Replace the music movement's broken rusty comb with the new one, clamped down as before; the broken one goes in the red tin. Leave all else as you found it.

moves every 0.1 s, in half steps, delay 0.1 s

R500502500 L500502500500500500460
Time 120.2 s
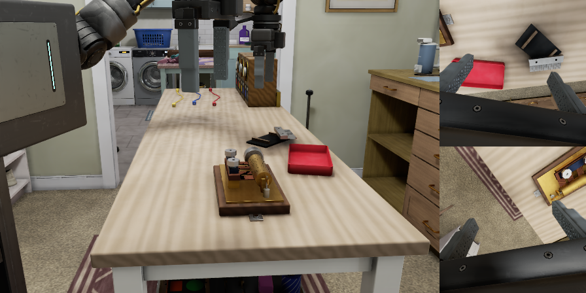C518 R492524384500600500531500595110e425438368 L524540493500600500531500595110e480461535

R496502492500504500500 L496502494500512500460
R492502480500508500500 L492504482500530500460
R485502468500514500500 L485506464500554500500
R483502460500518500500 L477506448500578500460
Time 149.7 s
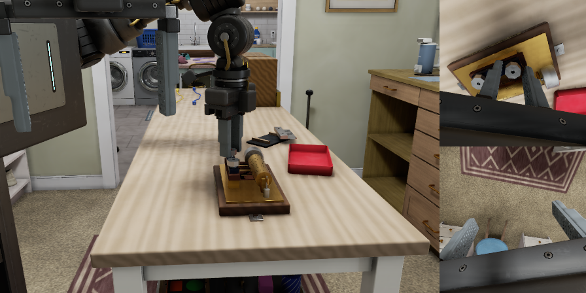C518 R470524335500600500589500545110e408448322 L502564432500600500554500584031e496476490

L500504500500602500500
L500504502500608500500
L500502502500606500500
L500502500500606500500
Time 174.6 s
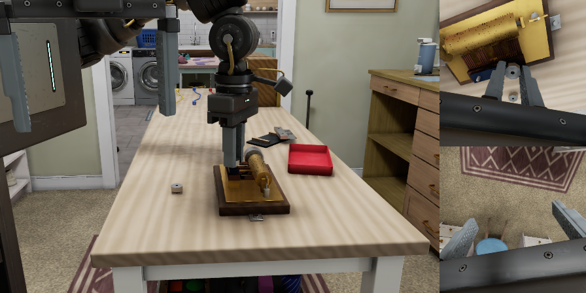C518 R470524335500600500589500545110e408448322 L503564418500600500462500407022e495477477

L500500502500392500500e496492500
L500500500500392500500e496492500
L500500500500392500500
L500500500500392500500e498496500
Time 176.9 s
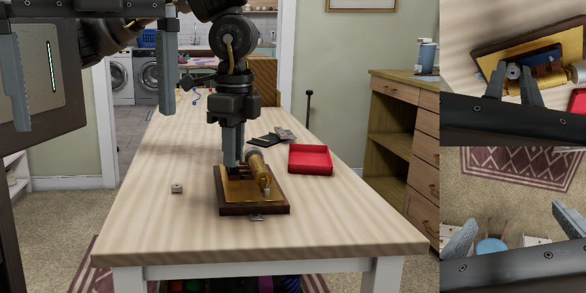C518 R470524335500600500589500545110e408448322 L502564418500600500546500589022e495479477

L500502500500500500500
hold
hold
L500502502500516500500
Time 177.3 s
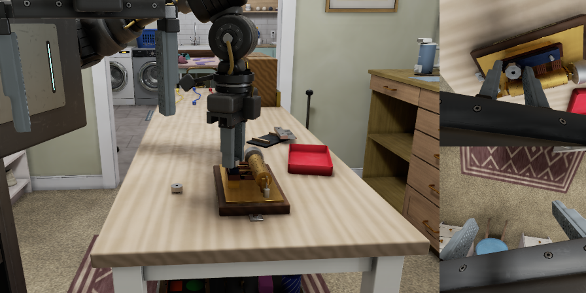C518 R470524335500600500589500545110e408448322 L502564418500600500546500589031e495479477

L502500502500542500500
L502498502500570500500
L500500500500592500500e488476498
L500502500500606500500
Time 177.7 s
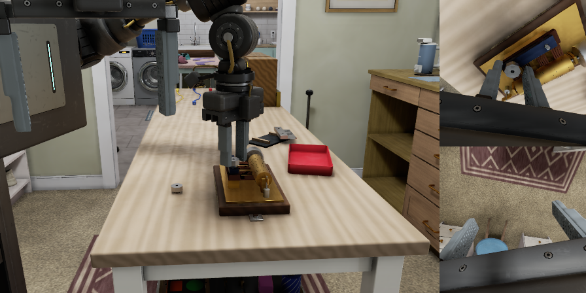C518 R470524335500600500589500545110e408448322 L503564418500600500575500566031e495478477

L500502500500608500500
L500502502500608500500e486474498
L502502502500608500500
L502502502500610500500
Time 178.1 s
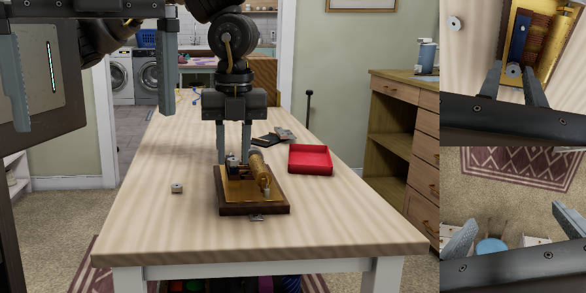C518 R470524335500600500589500545110e408448322 L502564418500600500600500493031e492474476

L500504500500608500500e484476494
L500502500500608500500
L500502500500606500500
L500502502498608500500e484474494
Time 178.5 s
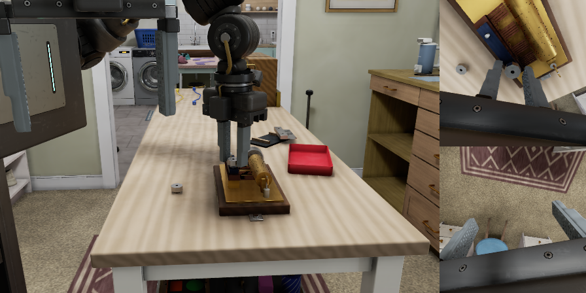C518 R470524335500600500589500545110e408448322 L502564418500600500565500424031e489469474

L500504502500610500500
L500502502500608500500
L500502500500608500500e494494500
L502502500500606500500e500500504
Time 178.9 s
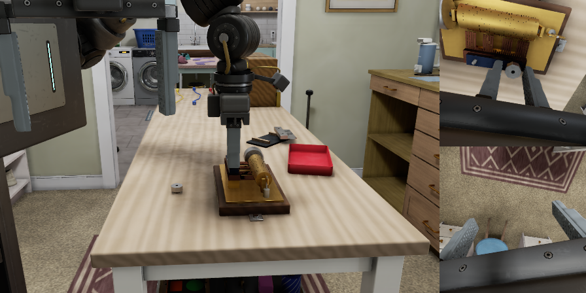C518 R470524335500600500589500545110e408448322 L502564418500600500491500400031e486465473

L502502502500608500500
L500502502500608500500e498496502
L500502502500608500500
L500504500500608500500e502500504
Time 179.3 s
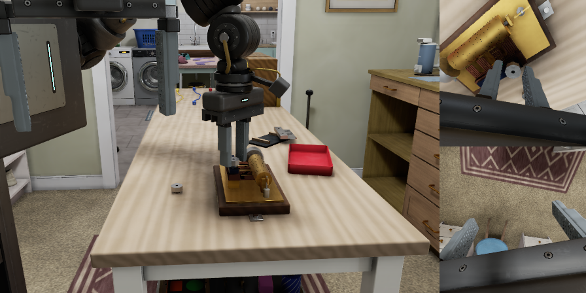C518 R470524335500600500589500545110e408448322 L502564418500600500423500436031e486465473

L500502500500608500500
L500504500500608502500e500500502
L502502502500608500500e500500504
L502502502498610500500e500500504
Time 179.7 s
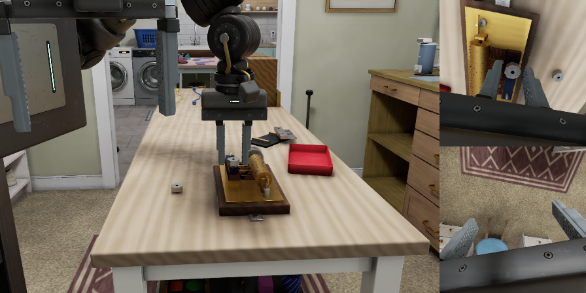C518 R470524335500600500589500545110e408448322 L502564418500600500400500510031e486465472

L500502502500608500500e498494502
L500504502500608500500e500498500
L500504500500608500500e498496500
L500502500500608500500
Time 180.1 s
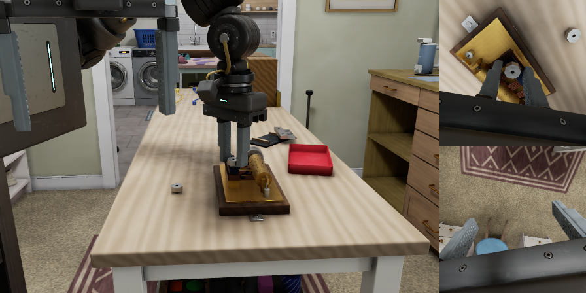C518 R470524335500600500589500545110e408448322 L502564418500600500437500578031e486465473

L500502500500610500500
L500502500500598500500
L500502500500578500500
L502502502500552500500
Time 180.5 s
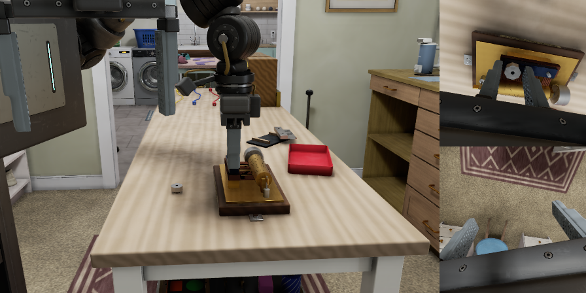C518 R470524335500600500589500545110e408448322 L502565418500600500499500600031e484463471

L502502502500522500500
hold
L500502500500500500500
L500502500500500500484
hold
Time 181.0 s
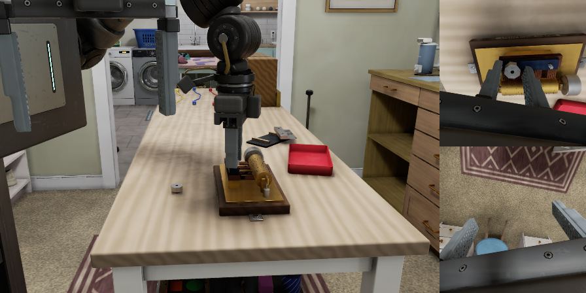C518 R470524335500600500589500545110e408448322 L503564418500600500522500598031e483462470

hold
hold
hold
L500504502500484500492
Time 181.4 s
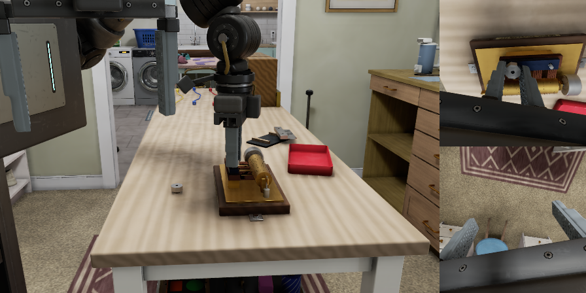C518 R470524335500600500589500545110e408448322 L503564418500600500522500598022e483462470

L500504502500458500500
L500502502500430500500
L500502502500408500500
L500502500500394500500
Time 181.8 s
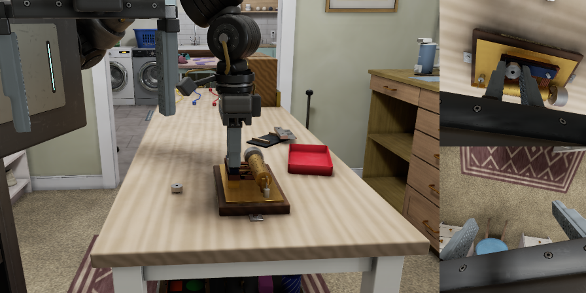C518 R470524335500600500589500545110e408448322 L503564418500600500486500599022e484463471

L500502500500390500500
L500502500500392500500
L500502500500394500500e512514512
L500502500500392500500
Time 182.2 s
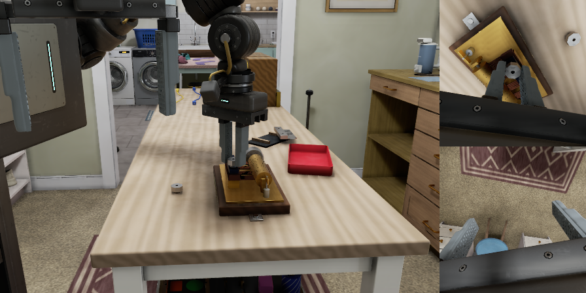C518 R470524335500600500589500545110e408448322 L502564418500600500419500559022e488468474

L500502500500392500500
L500502500500392500500
L500502500500390500500e510514508
L500500500500390500500
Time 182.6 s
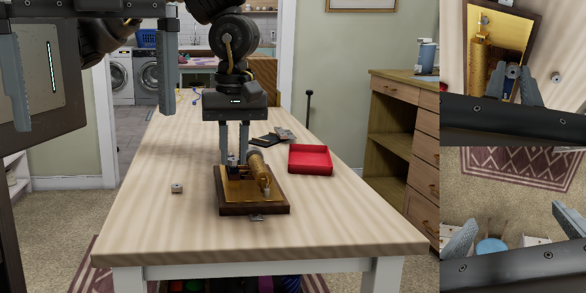C518 R470524335500600500589500545110e408448322 L502564418500600500401500484022e491472476

L500500500500392500500
L500500500500392500500
L500500500500392500500
L502500500500390500500e500498502
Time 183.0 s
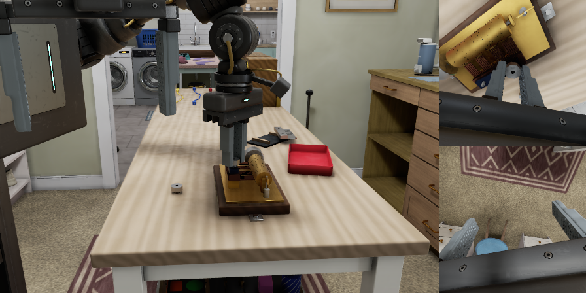C518 R470524335500600500589500545110e408448322 L502564418500600500442500418022e494476477

L502500500500392500500e496490500
L502500500500392500500
L502500500500392500500e496494500
L502500502500392500500
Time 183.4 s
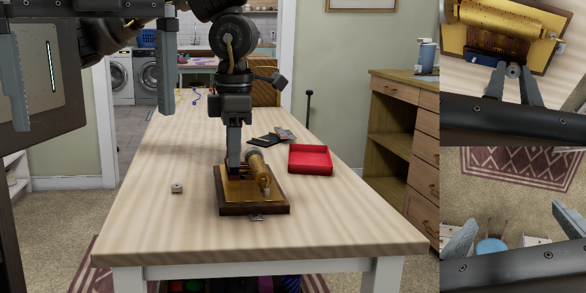C518 R470524335500600500589500545110e408448322 L502564418500600500518500402022e495478477

L502500502500392500500e494488500
L502500502500392502500
L502500502500392502500e496490498
L502498502500392502500e494488498
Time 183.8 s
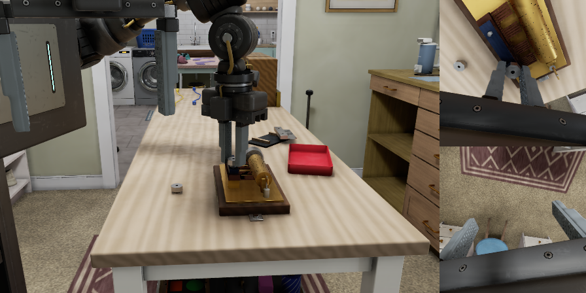C518 R470524335500600500589500545110e408448322 L502564418500600500583500444022e495478477

L500498502500392502500
L500498502500392502500e496492500
L500498502500392502500
L500498502500392502500e498494500
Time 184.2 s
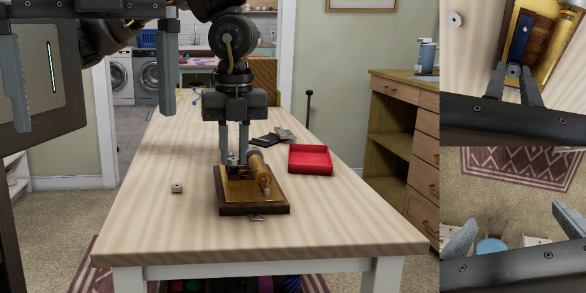C518 R470524335500600500589500545110e408448322 L502564418500600500600500510022e494477477

L500498502500390502500e496492500
L500498502500402502500
L500498502500420502500
L500498502500448502500
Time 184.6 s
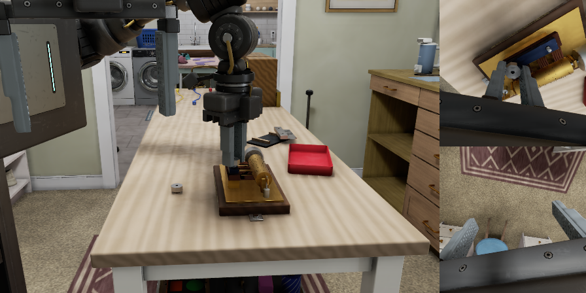C518 R470524335500600500589500545110e408448322 L503564418500600500559500580022e495478477

hold
hold
L500502502500500500500
hold
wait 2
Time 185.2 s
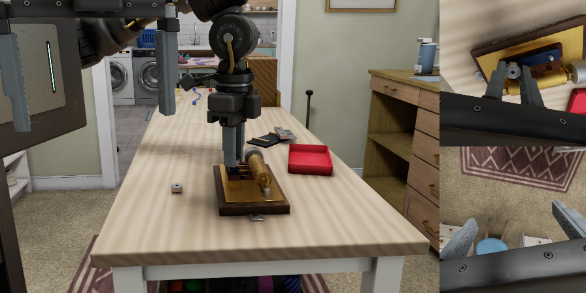C518 R470524335500600500589500545110e408448322 L503564418500600500545500589022e495479477

hold
L500502502500500500510
L500502502500500500509
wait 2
L500502500500512500500
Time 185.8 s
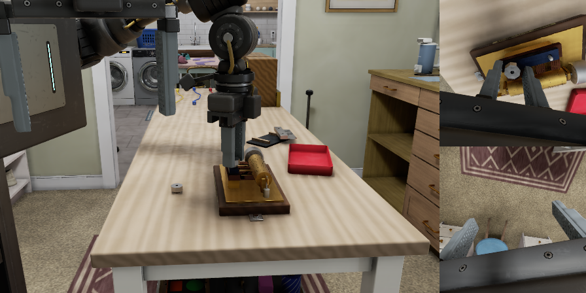C518 R470524335500600500589500545110e408448322 L502564418500600500545500589031e495479477

L500500500500538500500
L500498500500564500500
L500500500500588500500
L500502500500602500500e486474496
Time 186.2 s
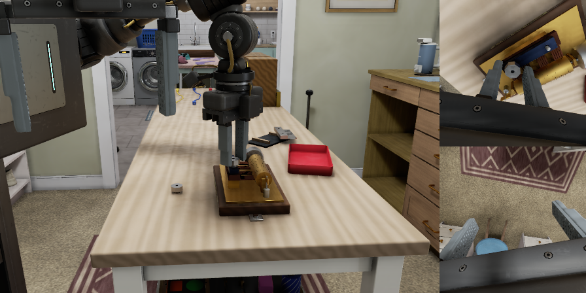C518 R470524335500600500589500545110e408448322 L502564418500600500572500569031e495478477

L500504500500608500500
L500502502500608500500
L500502502500608500500e486476496
L502502502500608500500
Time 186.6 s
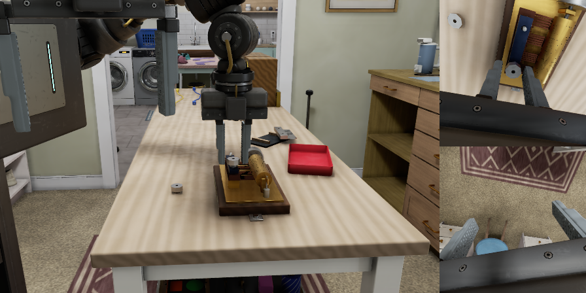C518 R470524335500600500589500545110e408448322 L502564418500600500600500498031e493474476

L500502500500608500500
L500502500500608500500e484474494
L500502500500610500500
L500502502500608500500
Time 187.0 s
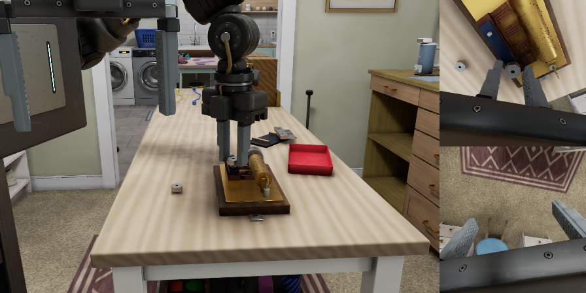C518 R470524335500600500589500545110e408448322 L502564418500600500568500427031e490470475

L502504502498608500500e482476492
L502504500498608500500
L500502500500608500500e492488496
L500502502500608500500
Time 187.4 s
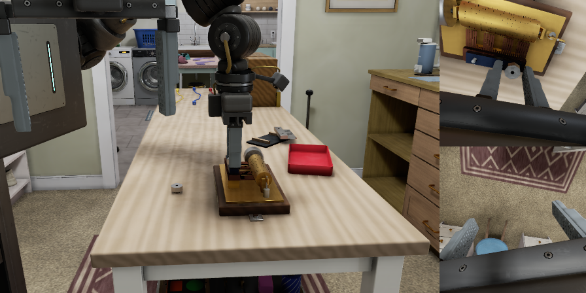C518 R470524335500600500589500545110e408448322 L502564418500600500496500400031e486465473

L502502502500608500500e500498504
L500502502500608500500
L500502500500608500500e498498502
L500502500498608500500e500500504
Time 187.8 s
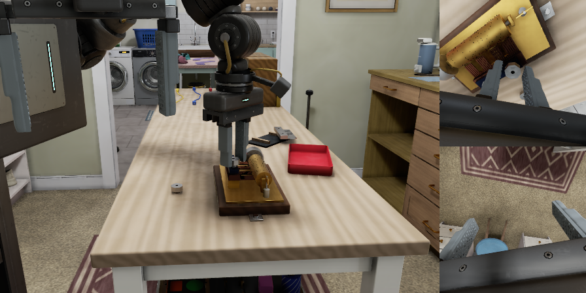C518 R470524335500600500589500545110e408448322 L502564418500600500426500432031e486465473

L500504500498610500500e502502506
L502502502500608500500e498496502
L502502502500608500500e500498500
L500502500500608500500
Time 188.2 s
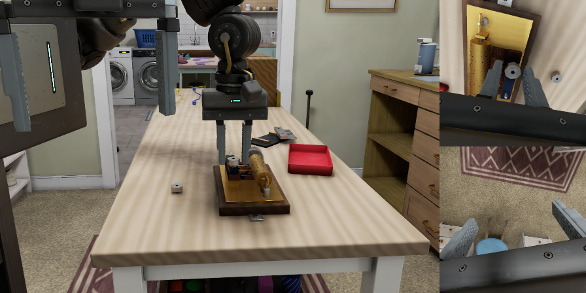C518 R470524335500600500589500545110e408448322 L503564418500600500400500505031e486465473

L500504500500608500500e498498502
L500502502500608500500
L500502502500608500500e500498504
L500502502500608500500
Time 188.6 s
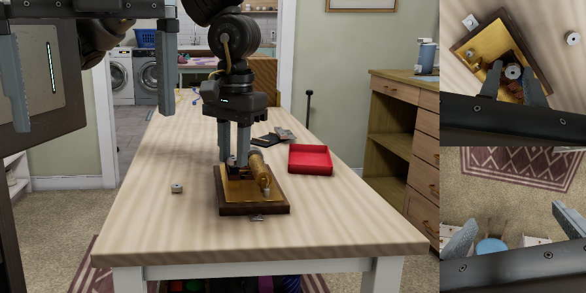C518 R470524335500600500589500545110e408448322 L503564418500600500434500575031e486465472

L500504500500610500500
L500502500500600500500
L500502500500582500500
L500502502500558500500
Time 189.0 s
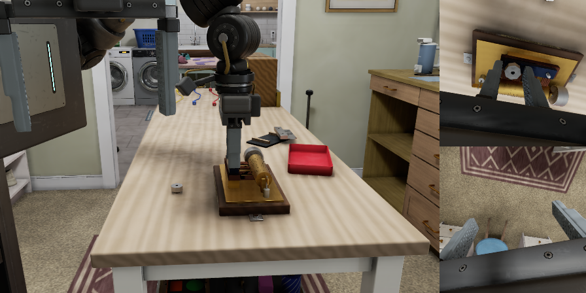C518 R470524335500600500589500545110e408448322 L502564418500600500503500600031e484463471

L502502502500528500500
hold
hold
L500504500
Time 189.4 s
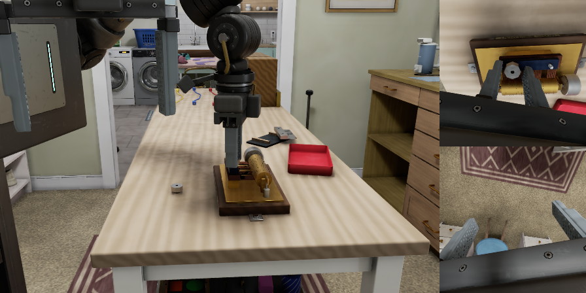C518 R470524335500600500589500545110e408448322 L503564418500600500522500598031e483462470

hold
L500502500500500500485
hold
L500502502
hold
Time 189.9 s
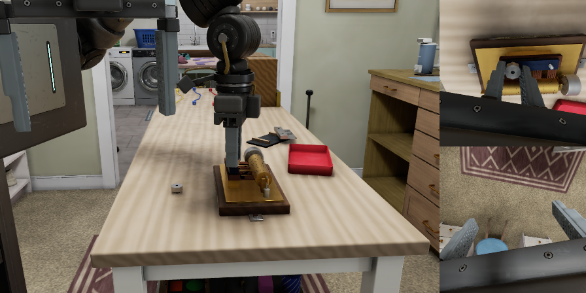C518 R470524335500600500589500545110e408448322 L502564418500600500522500598022e483462470

L500502500498498502500
L500502500498476500492
L500502500500450500500
L500502500500422500500
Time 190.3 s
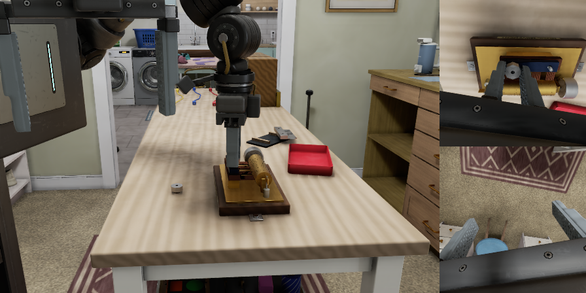C518 R470524335500600500589500545110e408448322 L502564418500600500515500599022e483462471

L500502500500404500500
L500502500500394500500
L500502500500392500500
L500502500500392500500e512512510
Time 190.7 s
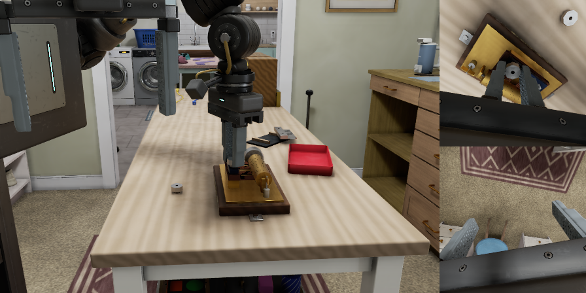C518 R470524335500600500589500545110e408448322 L502564418500600500443500582022e487466473

L500502500500392500500
L500502500500392500500
L500500500500392500500
L500500500500392500500
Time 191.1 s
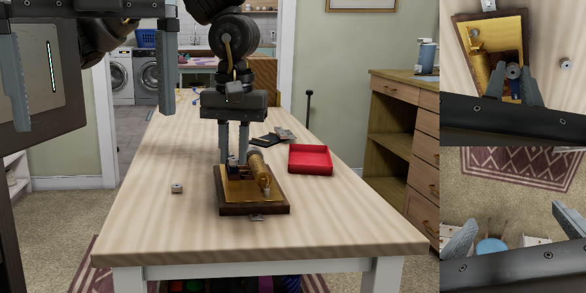C518 R470524335500600500589500545110e408448322 L502564418500600500401500517022e490470475

L500500500500392500500
L500500500500392500500e508512506
L500500500500392500500
L500500500500392500500
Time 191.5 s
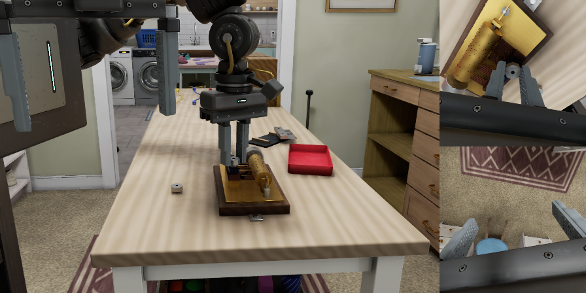C518 R470524335500600500589500545110e408448322 L502564418500600500413500450022e493475476

L500500500500392500500e506512506
L500500500500392500500e498496502
L500500500500392502500
L500500500500392502500e496492500
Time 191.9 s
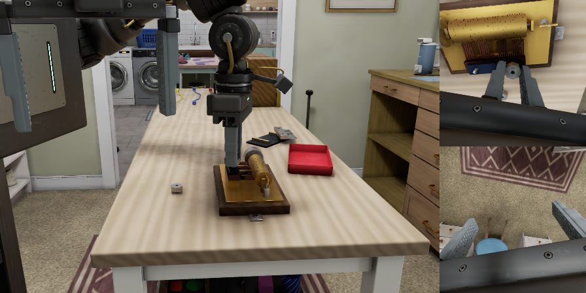C518 R470524335500600500589500545110e408448322 L502564418500600500484500401022e494477477

L500498500500390500500
L500498500500392500500e496492500
L500500502500392502500e496490500
L500502502500394502500
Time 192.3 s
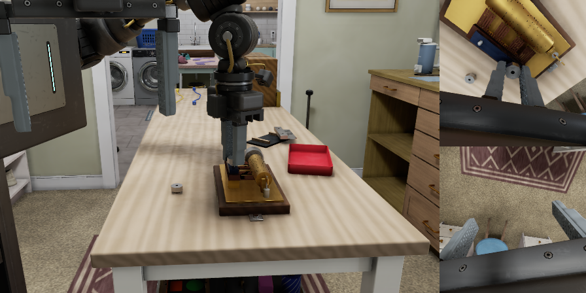C518 R470524335500600500589500545110e408448322 L502564418500600499560499420022e494477477

L500502502500392500500e498496500
L502502502500390500500
L500502500500392500500e496494498
L500502500500394502500e496492498
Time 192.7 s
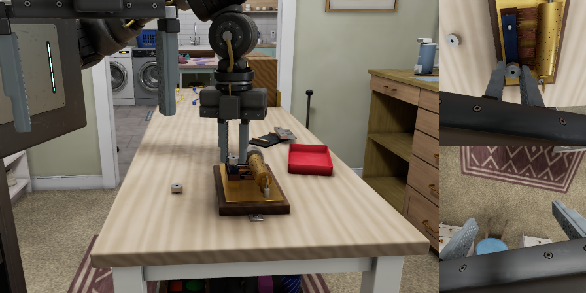C518 R470524335500600500589500545110e408448322 L503564418500600499599500486022e494477477

L500502500500392502500e498496498
L500502502500390500500e496492498
L500502502500394500500
L500500502500408500500
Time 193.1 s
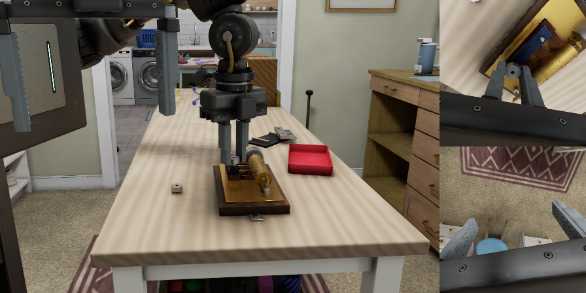C518 R470524335500600500589500545110e408448322 L502564418500600500579500561022e494477477

L502502502500426500500
L502502502500456502500e500500498
L500502500
L500502500500498500500
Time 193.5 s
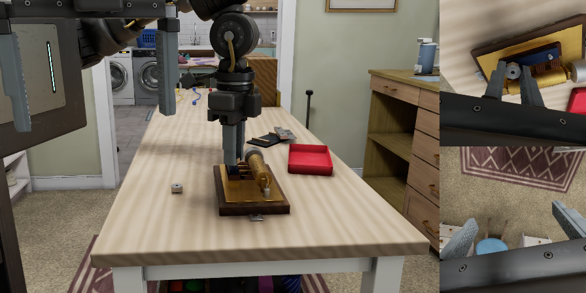C518 R470524335500600500589500545110e408448322 L503563418499600500545501589022e495479477

hold
L500500500
L498488500500504500500
L494474498500512500500
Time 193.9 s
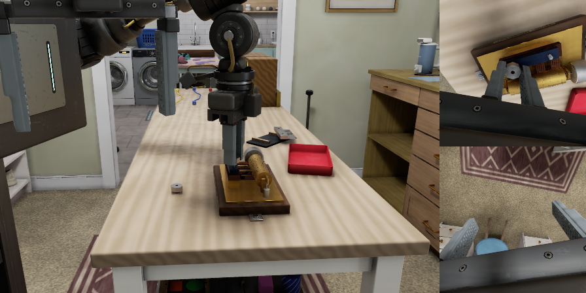C518 R470524335500600500589500545110e408448322 L502563418500600500545500589022e495478477

L472470487500536500500
L447474473500560500500
L425490460500578500500
L417508454500586500500e473480453
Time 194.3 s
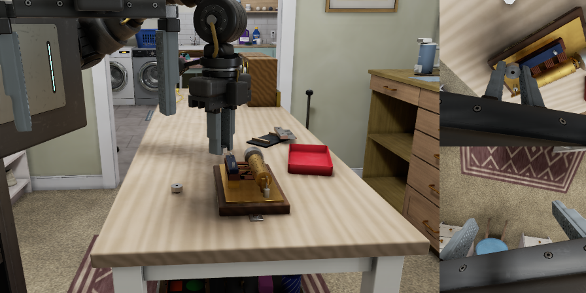C518 R470524335500600500589500545110e408448322 L495557414500600500571500570022e492474475

L427538461500590500500e479496452
L445564473500594502500e491516456
L470578485500584502500e503530468
L490576494498566500500e508532478
